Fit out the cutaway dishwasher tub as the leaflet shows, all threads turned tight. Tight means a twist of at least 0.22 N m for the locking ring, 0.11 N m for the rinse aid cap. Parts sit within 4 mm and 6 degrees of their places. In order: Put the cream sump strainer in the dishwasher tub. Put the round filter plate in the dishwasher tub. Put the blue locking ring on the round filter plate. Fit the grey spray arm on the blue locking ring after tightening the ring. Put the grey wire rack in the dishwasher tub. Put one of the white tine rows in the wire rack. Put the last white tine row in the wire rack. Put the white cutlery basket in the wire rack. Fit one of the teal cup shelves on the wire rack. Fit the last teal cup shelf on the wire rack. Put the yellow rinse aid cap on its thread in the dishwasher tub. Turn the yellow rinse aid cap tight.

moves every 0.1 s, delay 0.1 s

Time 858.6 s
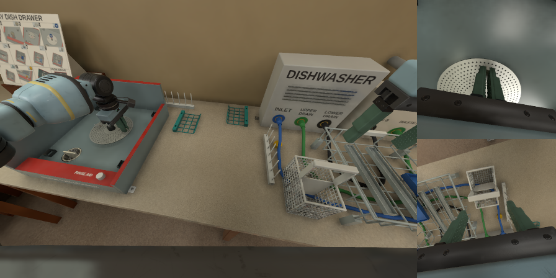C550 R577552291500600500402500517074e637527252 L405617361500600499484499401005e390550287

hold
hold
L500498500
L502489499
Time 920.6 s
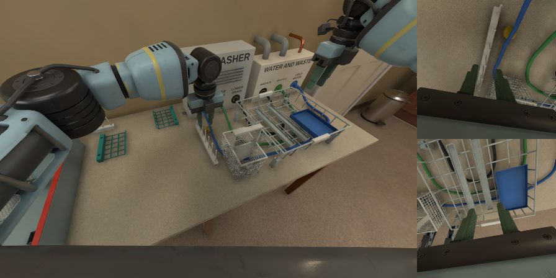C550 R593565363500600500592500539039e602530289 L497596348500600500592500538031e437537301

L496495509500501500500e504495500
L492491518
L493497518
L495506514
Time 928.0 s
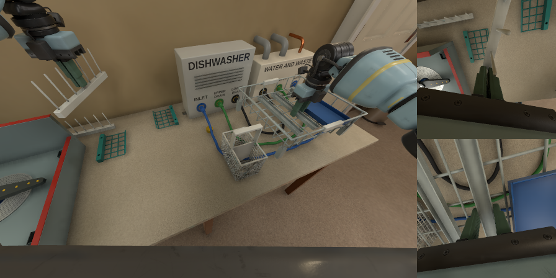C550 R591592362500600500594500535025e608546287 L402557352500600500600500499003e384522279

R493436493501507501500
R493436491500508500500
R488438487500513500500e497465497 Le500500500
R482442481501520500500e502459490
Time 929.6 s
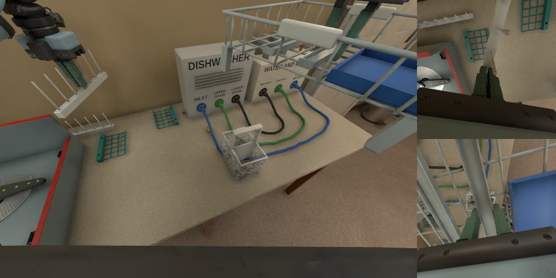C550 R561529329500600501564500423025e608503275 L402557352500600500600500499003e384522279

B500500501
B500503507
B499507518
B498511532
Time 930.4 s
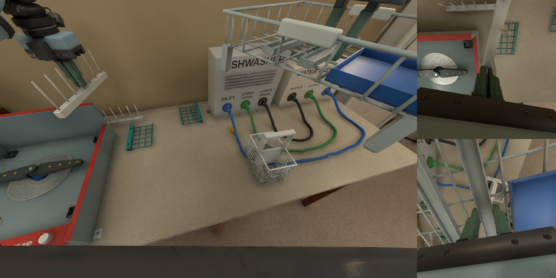C550 R561529329500600501563501423025e611503272 L402557352500600500600500499003e387522282

B495526573
B495526574
B495525573
B495524569
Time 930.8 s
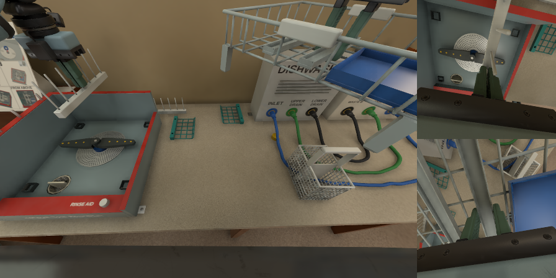C550 R561529329500600500563500423025e612503272 L402558352500600500600500499003e388522283

B495522563
B496519555
B497516546
B498512534
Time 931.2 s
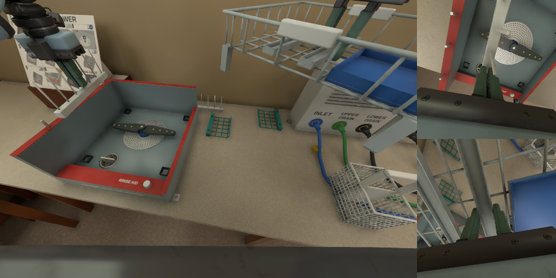C550 R561529329500600501563500423025e611503273 L403558352500600500600500499003e387522282

B499507521
B500503509
B502502508
B504505517
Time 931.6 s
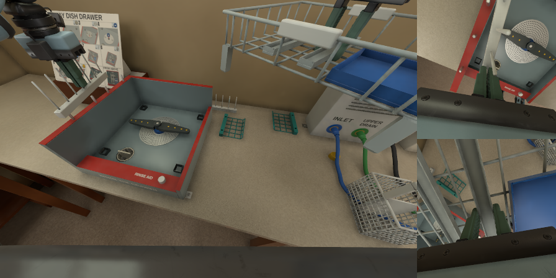C550 R561529329500600501563501422025e608503275 L403557352500600500600500499003e384522280

B507509532
B509514545
B511517555
B513519563
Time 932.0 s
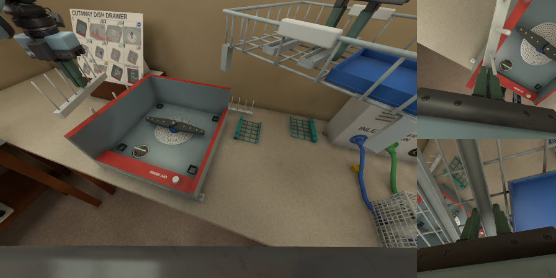C550 R561529329499600501563501423025e610503272 L402557352500600500600500499003e387522281

B514520569
B514522572
B514522573
B514522572
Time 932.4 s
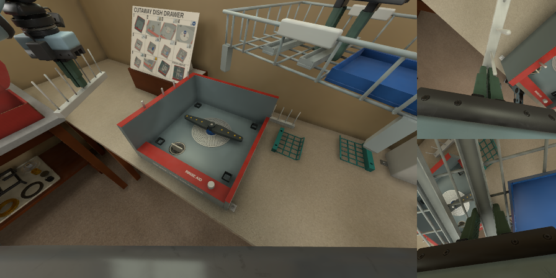C550 R561529329500600500563501423025e611503271 L402557352500600500600500499003e387522281

B514520568
B512518562
B510515553
B509513543
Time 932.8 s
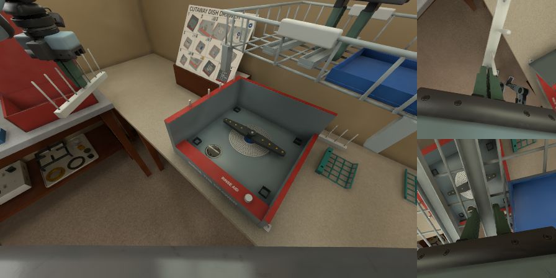C550 R561529329500600500563500423025e610503271 L403558352500600500600500499003e387522281

B507509530
B503505517
hold
R502497497500500500500
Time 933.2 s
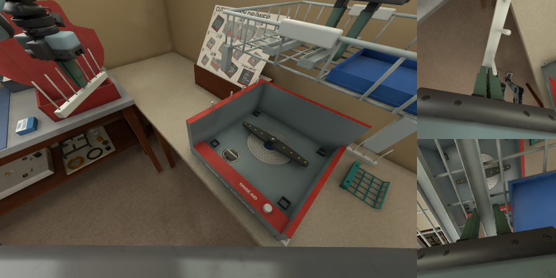C550 R561529329500600500563500423025e609503274 L403558352500600500600500499003e385522279

hold
hold
hold
hold
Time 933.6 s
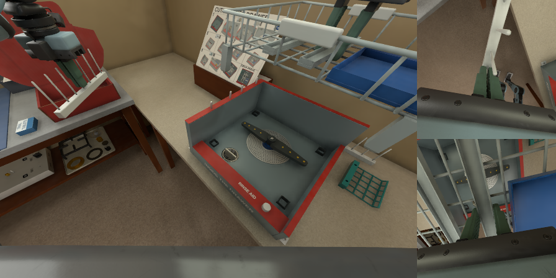C550 R561529329500600500563501423025e608503275 L402557352500600500600500499003e384522279

hold
hold
R500498500
hold
R499502499
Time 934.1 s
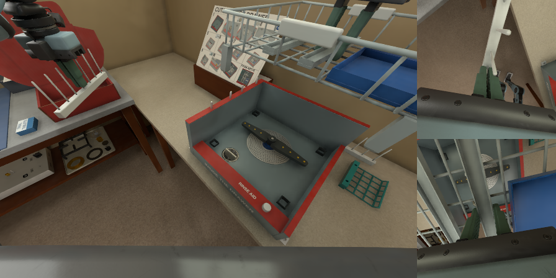C550 R561529329500600500563501423025e608503275 L402557352500600500600500499003e384522279

R499512499
R498526501
R497539502500499499500
R496548501
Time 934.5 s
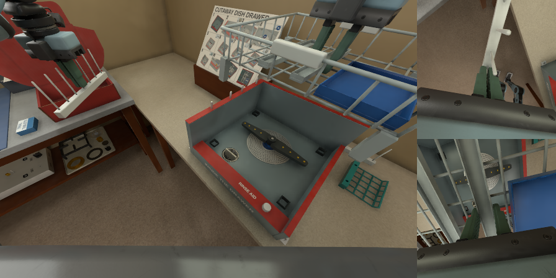C550 R560538329500600501563501423025e610506275 L402557352500600500600500499003e384522279

R496553501
R496555501499499500500e508520503
R495556501
R495555501500499499500
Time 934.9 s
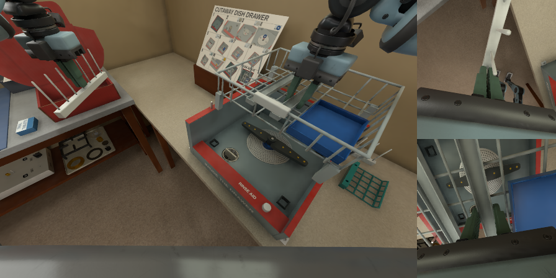C550 R559563330500600501565500424025e614516277 L402557352500600500600500499003e384522279

R496554501
R496549501500499499500
R497539500
R498529500
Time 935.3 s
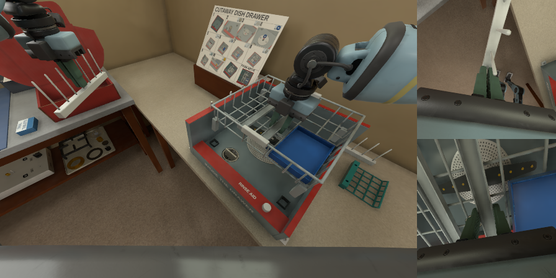C550 R557587330501600501566500425025e615526280 L402557352500600500600500499003e384522279

R499522500e498507503
R499516499e499504502
R500506499e499502501
Re499500501
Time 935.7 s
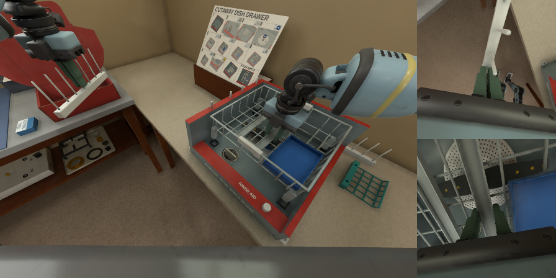C550 R556596330501600501566500425025e614530281 L402557352500600500600500499003e384522279

R500497500
hold
R500500499
R501507498
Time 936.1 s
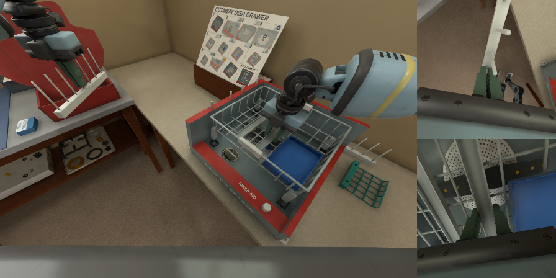C550 R556596330501600501566500425025e615531281 L402557352500600500600500499003e384522279

R502511497500499500500
R501510498
R501508499
R500507500
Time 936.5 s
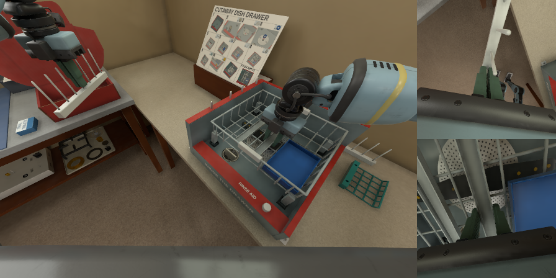C550 R557601329501600501567500425025e615533281 L402557352500600500600500499003e384522279

R500506500
R500503500
hold
hold
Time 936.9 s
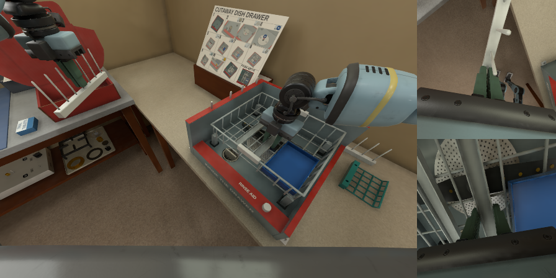C550 R557604330502600500566499425025e615534282 L402557352500600500600500499003e384522279

R500502500501500501512
hold
hold
hold
R500495499
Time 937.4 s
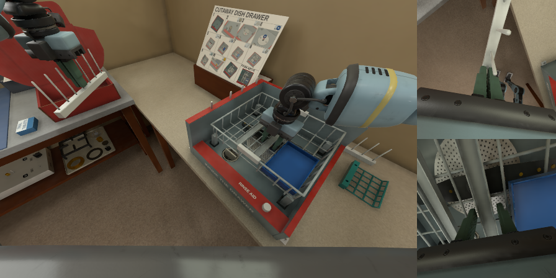C550 R557604330502600501566499425037e615534282 L402557352500600500600500499003e384522279

R501483500
R508471501500496500500
R521463503500489500500e511484487
R536462505500482500500e517484481
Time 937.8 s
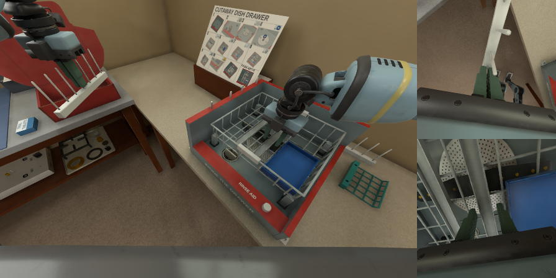C550 R558597330501600501568500427037e616532280 L402557352500600500600500499003e384522279

R549467508500476500500
R557476508499472500497
R559477509500470500500
R559479508500470499500
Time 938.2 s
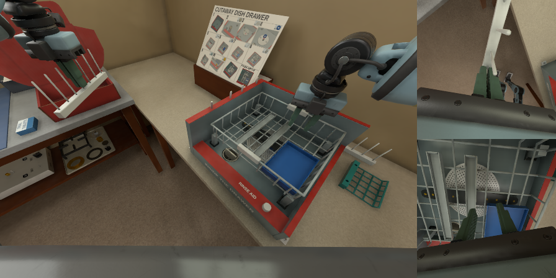C550 R575584332500600501586500449037e625528271 L402557352500600500600500499003e384522279

R559478509500470499500
R560482509500469499500e508497488
R561490509501468499500e506498492
R562497509501468499500e504502496
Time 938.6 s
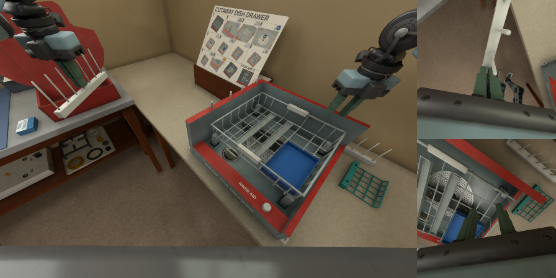C550 R601574336500600500600501492034e630528264 L402557352500600500600500499003e384522279

R563502509500468499500e501504499
R560509509500469498497e498505504
R552524508500473498500e497510506
R542536507500478499500e496514508
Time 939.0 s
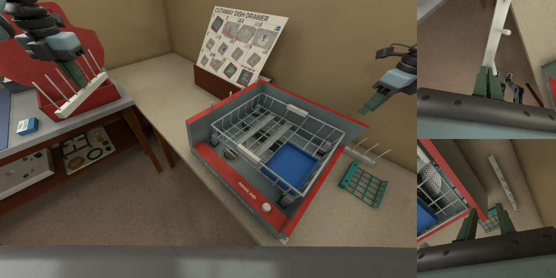C550 R632575340499600500590501544032e630530264 L402558352500600500600500499003e384522280

R529540506500485499500
R516537504501491499500
R507529502501495499500
R504520501
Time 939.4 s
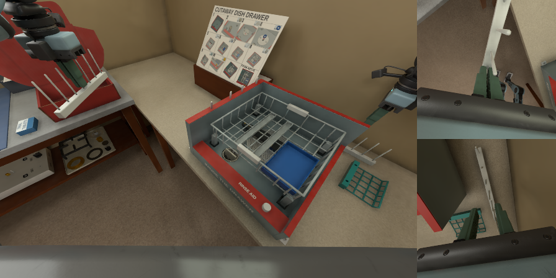C550 R645590342500600500576500565031e629536267 L402557352500600500600500499003e384522279

R501510501
hold
hold
hold
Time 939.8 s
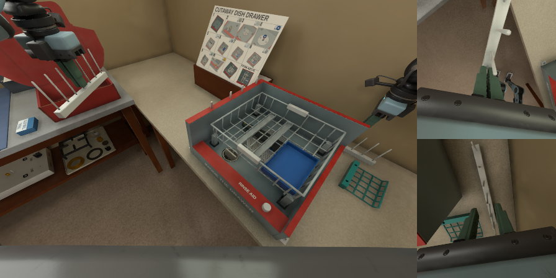C550 R646596342500600500575500566031e629538267 L402557352500600500600500499003e384522279

R501511500
R502523501
R501531501
R500533501
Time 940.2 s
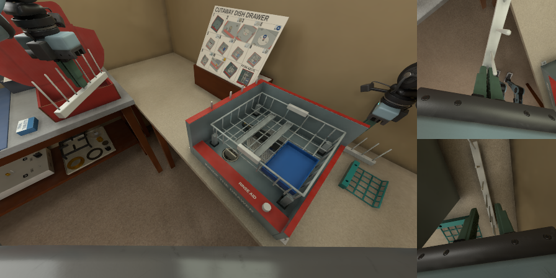C550 R647602343500600500575500566031e629540268 L402557352500600500600500499003e384522279

R500533500
R500531500
R500525500
R500518500
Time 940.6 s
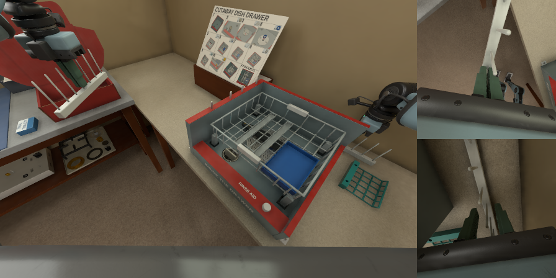C550 R647616343500600500575500566031e628546269 L402557352500600500600500499003e384522279

R500509500
hold
hold
R500500500500500500469
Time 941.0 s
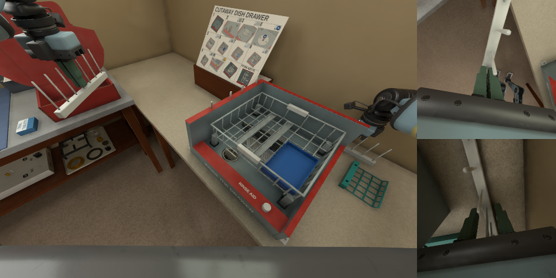C550 R647620343500600500575500566031e627548270 L402557352500600500600500499003e384522279

hold
hold
hold
hold
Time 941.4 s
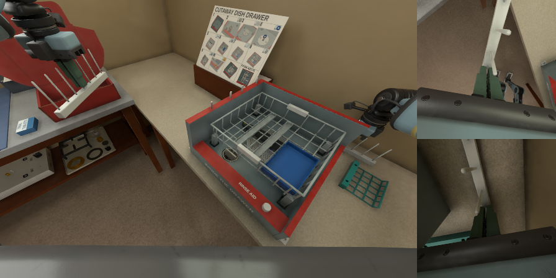C550 R647620343500600500575500566003e627548270 L402557352500600500600500499003e384522279

hold
R500493499
R500481499
R500466500
R500452500
